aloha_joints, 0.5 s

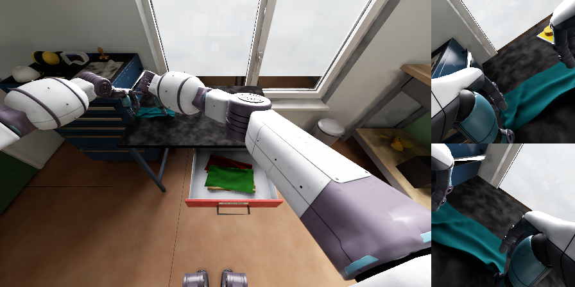R joints 98 -11 -85 48 39 -68 67, 880 292 871, -1 0 -100, 100 0 -1, 40, tips 21 28 153, 30 88 154, 6 88 154. L joints 91 57 -75 75 66 -47 23, 876 478 874, -1 0 -100, -100 0 1, 40, tips 21 -28 153, 30 -88 155, 6 -88 154. Torso joints 465. Base. Head 0 52. Camera 199 0 1418, 62 0 -79, 0 -100 0
[1.597, 0.996, -1.313, 1.309, 1.147, -0.828, 0.406, 0.33, 0.021, -0.028, 0.153, 0.030, -0.088, 0.155, 0.006, -0.088, 0.154, 1.715, -0.186, -1.485, 0.845, 0.685, -1.191, 1.172, 0.34, 0.021, 0.028, 0.153, 0.030, 0.088, 0.154, 0.006, 0.088, 0.154, 0.465, 0.000, 0.000, 0.000, 0.000, 0.907]

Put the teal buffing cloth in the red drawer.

[1.577, 0.990, -1.313, 1.299, 1.137, -0.808, 0.410, 0.28, 0.021, -0.030, 0.153, 0.030, -0.085, 0.155, 0.006, -0.086, 0.154, 1.699, -0.199, -1.488, 0.810, 0.674, -1.164, 1.166, 0.30, 0.021, 0.030, 0.153, 0.030, 0.088, 0.155, 0.006, 0.087, 0.154, 0.465, 0.000, 0.000, 0.000, -0.001, 0.907]
